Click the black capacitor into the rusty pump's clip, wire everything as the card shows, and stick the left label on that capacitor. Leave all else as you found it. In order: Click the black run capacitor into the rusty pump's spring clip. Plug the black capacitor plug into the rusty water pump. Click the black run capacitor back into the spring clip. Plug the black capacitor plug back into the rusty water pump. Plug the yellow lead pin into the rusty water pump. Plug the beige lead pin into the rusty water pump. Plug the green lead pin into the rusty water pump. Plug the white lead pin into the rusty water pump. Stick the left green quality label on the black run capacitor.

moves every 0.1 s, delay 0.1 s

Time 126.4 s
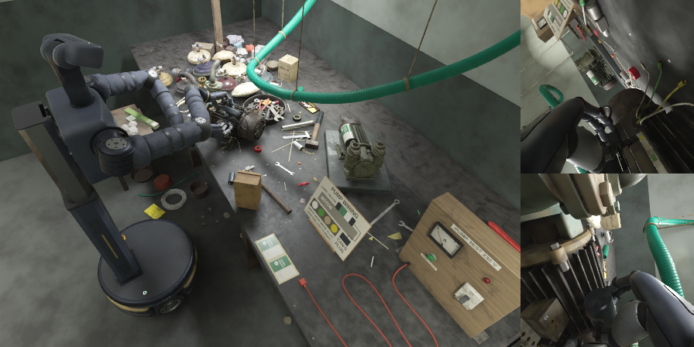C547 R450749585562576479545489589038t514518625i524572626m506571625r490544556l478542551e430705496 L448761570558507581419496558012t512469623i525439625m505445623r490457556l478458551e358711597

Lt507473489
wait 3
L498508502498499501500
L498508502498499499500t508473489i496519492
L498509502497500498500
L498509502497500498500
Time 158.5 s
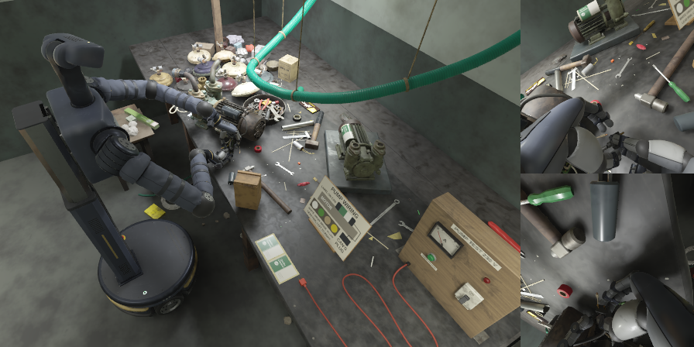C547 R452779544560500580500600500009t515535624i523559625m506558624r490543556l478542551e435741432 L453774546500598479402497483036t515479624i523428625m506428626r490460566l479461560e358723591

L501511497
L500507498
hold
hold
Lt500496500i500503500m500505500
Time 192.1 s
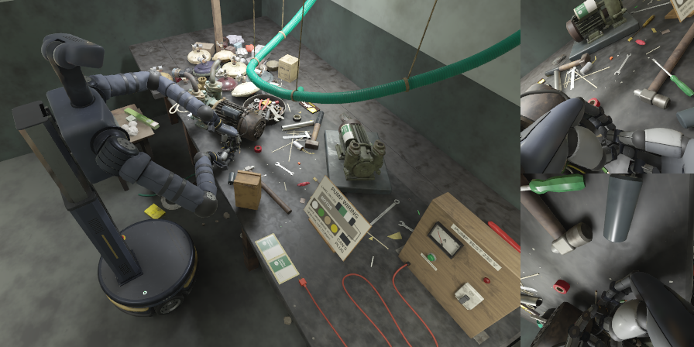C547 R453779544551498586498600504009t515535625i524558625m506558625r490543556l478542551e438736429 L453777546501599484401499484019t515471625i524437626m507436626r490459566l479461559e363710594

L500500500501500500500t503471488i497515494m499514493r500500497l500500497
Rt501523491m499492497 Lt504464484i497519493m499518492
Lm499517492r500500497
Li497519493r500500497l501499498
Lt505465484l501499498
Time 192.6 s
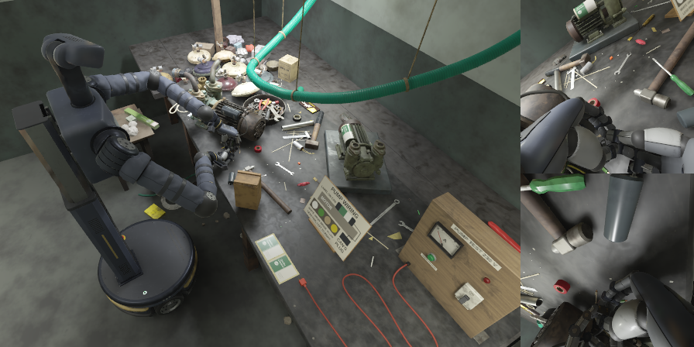C547 R453779544551498586498600504009t515535624i524558625m505559625r490543556l478542551e438736429 L453777546501599485401499484016t515469624i523438625m506438625r490460562l479460556e363710594

Lr500500497l501499498
Ll500500498
Lr500499497l500500498
hold
Rt501519493i498491497m500493497 Lr500499498l500499498
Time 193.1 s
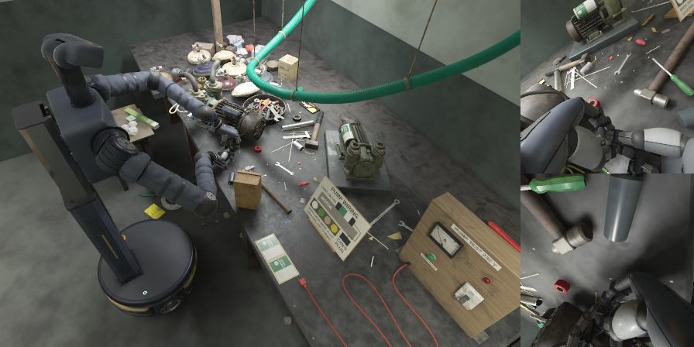C547 R453779544551498586498600504009t515535624i524558625m505558625r490543556l478542551e438736429 L453777546501599485401499484016t515469624i522438625m506438625r490459558l479460553e363710594

Rt500507498i499497499m500497499
R499500498t500499500i500501500m500501500
R498500497t500498500i500502500m500502500 Lt504465483r500499499l500499499
R498500497t500497500i500503500m500503500
R498499497t500497500i500504500m500504500
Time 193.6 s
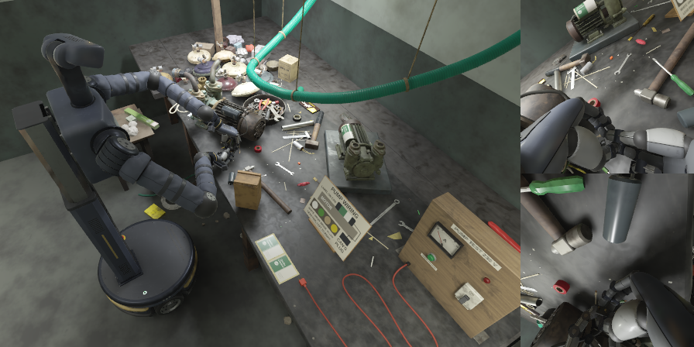C547 R452779544551498586498600504014t515531625i524561625m505561626r490543556l478542551e438736428 L453777547501599485401499484016t514468624i522437626m506437625r490458556l478458551e363710594

R498499496t500493499i500506500m500507500r500500503l500499501
R493498485499500501500t500495500r500498506l501498505 Lt504467484r499499500
R488496473498500502500m501503500r500499504l500498504
R497486473496501507500m501501500r500498506l501498506
R510476481494502513500t501501500i500501500
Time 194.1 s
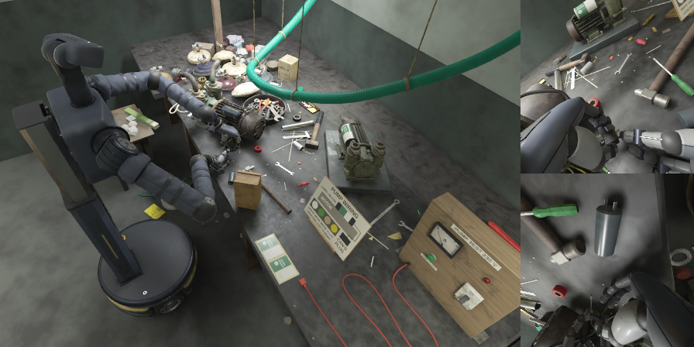C547 R449777534552504586492600500026t514525625i524567625m506567626r490542562l478540555e439732420 L453777547501599485401499484016t514468623i522437626m506437625r490457556l478458551e363710594

R518471488492503516500l501499504
R520471491491503517500r500500502
R520472493492502517500
R519474495494503517500
R517481501498505517500
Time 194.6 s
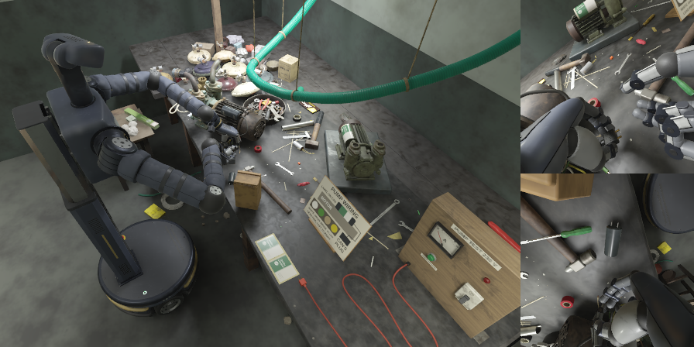C547 R459763528550532580462592488026t515526625i524567625m506567626r490541566l479539559e448713418 L453777547501599485401499484016t514468623i522437626m506437625r490457556l478458551e363710594

R514488508502507517500
R513493510504507517500
R513494510504507517500
R512493509504508517500 L498497501505502499500t505467485m500518491e502494501
R512493509504508516500 L496495503512505497500
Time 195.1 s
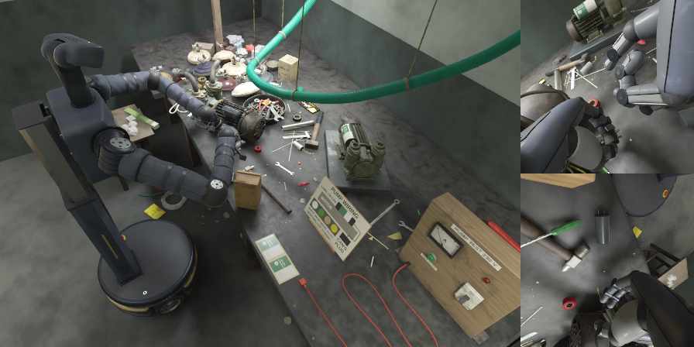C547 R467759533549544575433574500026t515526625i524567625m506567626r490541566l479539559e450711422 L453777547501599488401499485016t514468623i522437626m506437625r490457556l478458551e363709594

R512494509504507516500 L496494504516507496500
R512494510504507517500 L496495504516507495500
R513494510504507517500 L496495503516507495500
R513494509504507516500 L496494504517506496500
R513495508504508516500 L496494504517506496500
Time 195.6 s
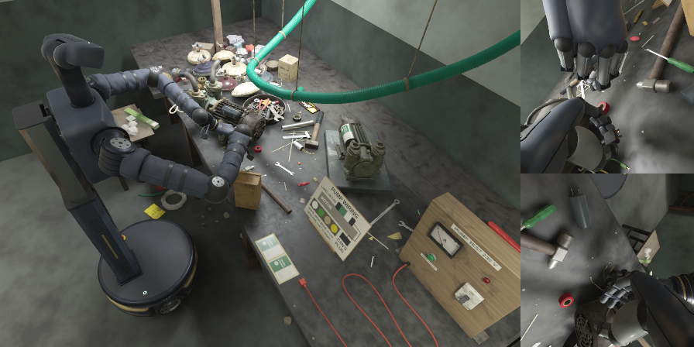C547 R474756538543553573414549515026t515526625i524567625m506567626r490541566l479539559e451713427 L451774550510598517401510499015t515468624i523437626m508437625r490457556l478458551e364706594

R512495509504508516500 L495495503517507496500e504491499
R512495509503507516500 L495495503517507496500
R512494509503507517500 L496494504517507495500
R513494509504508517500 L496495504517507495500
R513495509504508516500 L496494505516507496500
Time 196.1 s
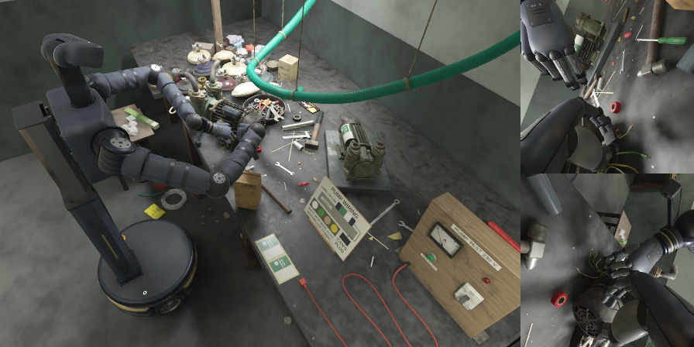C547 R480753543535561571407518531026t515526625i524567625m506567626r490541566l479539559e450715435 L449771554522587545403516516016t516468624i522437626m508437625r490457556l478458551e365703594

R514498510506508515500 L497493505516507496500
R516501512508508514500 L497492505517507496500t503467485m497518490
R518507515511507511500 L497492505517507496500
R520513517513508508500 L497492506517507495500e503493499
R519515516514508506500 L497493506517507495500
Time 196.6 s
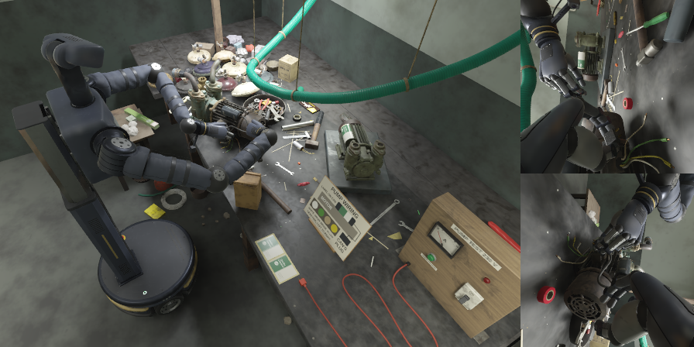C547 R489755551531557576411489544026t515526625i524567625m506567626r490541566l479539559e447722446 L448766558535567566407516534016t516468624i522437626m508438625r490457556l478458551e366700594

R516514514513507504500 L497493506517507496500
R513511511510505503500 L497493506517507496500
R510508508507504503500 L497493506516506496500
R505504504 L497493507516506496500t501466484m497517491
R501501501501501500500 L498493507516507496500
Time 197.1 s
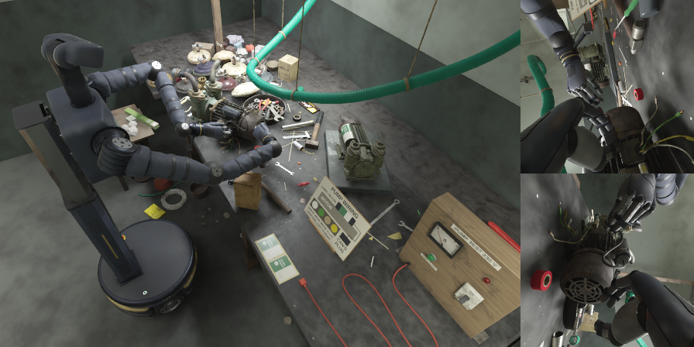C547 R496760557534546582416475549026t515526625i524567625m506567626r490541566l479539559e443726457 L447761562549541577414510549016t516468624i522437626m507438625r490457556l478458551e367698594

L499495507513505497500e494503505
L499497507510504497500e493506505
L500499508509503498500t502467485i499520492m501516492e494505504
L501499508508503498500e494505504
R500500500 L501500509507503498500e492504506
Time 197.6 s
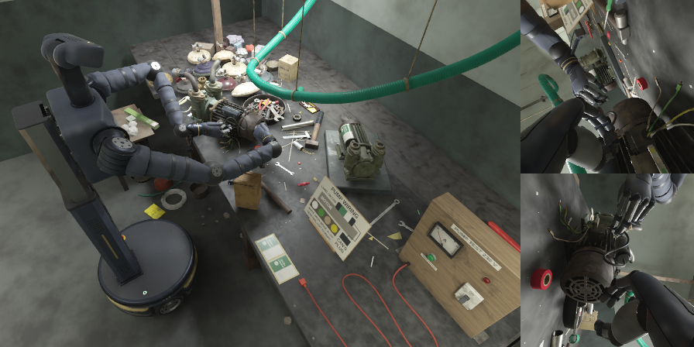C547 R496760557534546582416475549026t515526625i524567625m506567626r490541566l479539559e443726457 L447759566557522579418504557016t514468624i523438625m507438625r490457556l478458551e364700596

L501500509508504498500i498518493m498518491e492506505
L501500509508504498500e492505505
L501500509507503498500e493505504
Le496503502
L501499501
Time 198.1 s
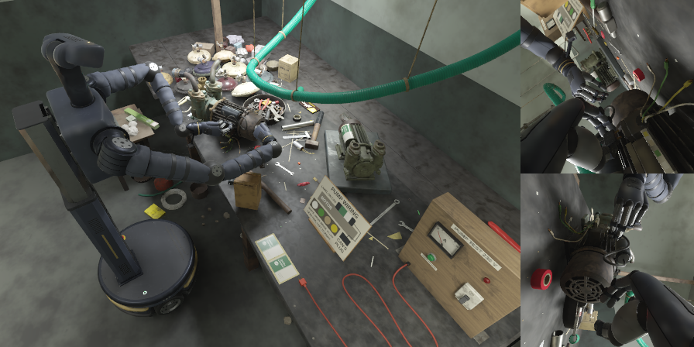C547 R496760557534546582416476549026t515526625i524567625m506567626r490541566l479539559e443726457 L448759571561511578421499562016t513469624i524438625m506438625r490457556l478458551e360703598

hold
L500500500t505466484i497517493
L500500500501501499500
L501503501502502495500e496511500
L501506502503503491500e491523500
L500505501502502493500e492519500
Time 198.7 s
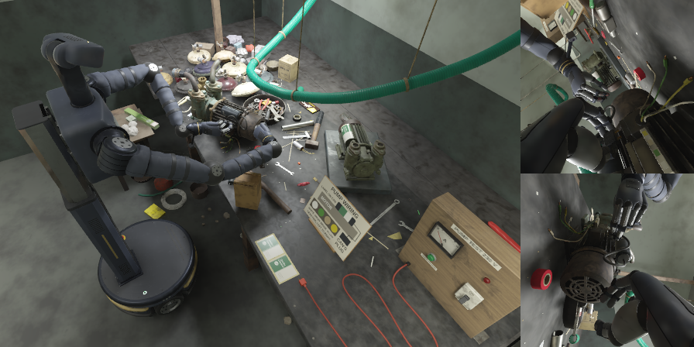C547 R496760557534546582416475549026t515526625i524567625m506567626r490541566l479539559e443726457 L448759571563506577422502563016t513469624i523438625m506438625r490457556l478458551e358708598

hold
hold
hold
hold
hold
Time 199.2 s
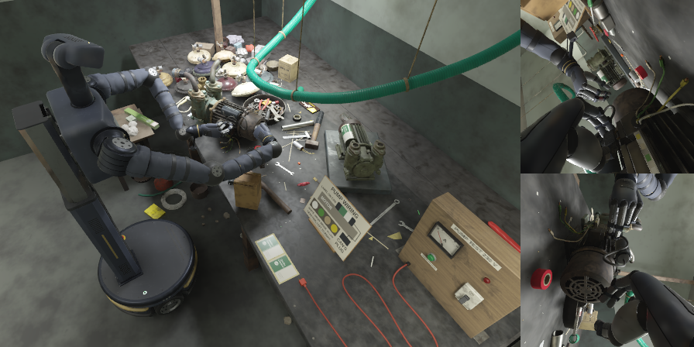C547 R496760557534546582416475549026t515526625i524567625m506567626r490541566l479539559e443726457 L448760571564503577423505564016t513469624i523438625m506438625r490457556l478458551e357709598

L500501500
hold
L501502499
L500502499
L500503499
hold
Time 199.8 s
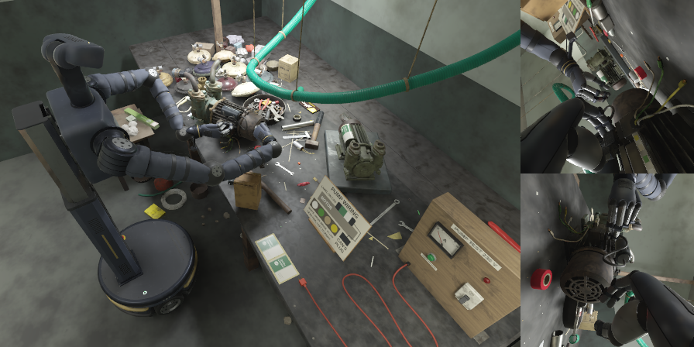C547 R496760557534546582416475549026t515526625i524567625m506567626r490541566l479539559e443726457 L448761571564502577423505564016t513469624i523438625m506438625r490457556l478458551e357710598

L500502499t507466484
hold
hold
hold
hold
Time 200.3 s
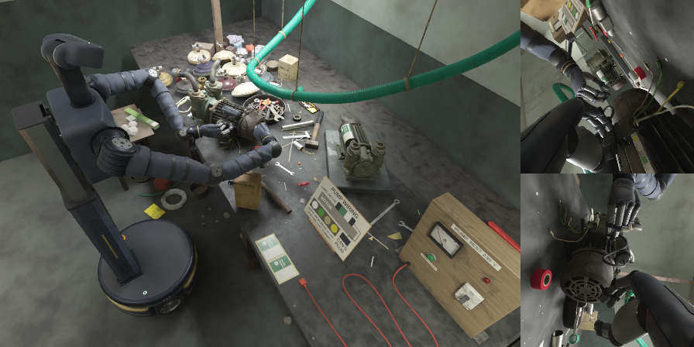C547 R496760557534546582416475549026t515526625i524567625m506567626r490541566l479539559e443726457 L448761571564502577423505564016t513469624i523438625m506438625r490457556l478458551e357710598

L500502500
L500503500
L500504499
L500505499
L500505500
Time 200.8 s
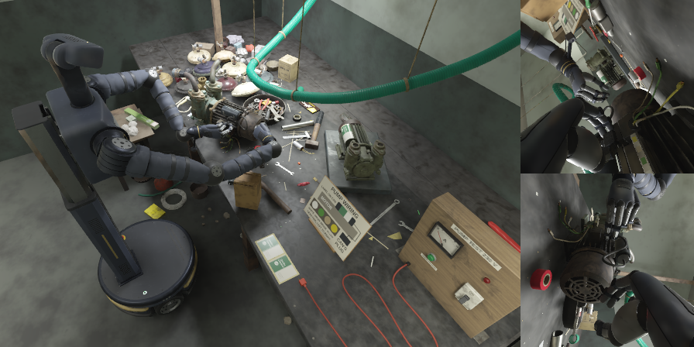C547 R496760557535546582416476549026t515526625i524567625m506567626r490541566l479539559e443726457 L448762571564502577423505564016t512469624i523439625m505438625r490457556l478458551e357711598

L500506500
L499506500t509466484
L499507500
hold
L500507500
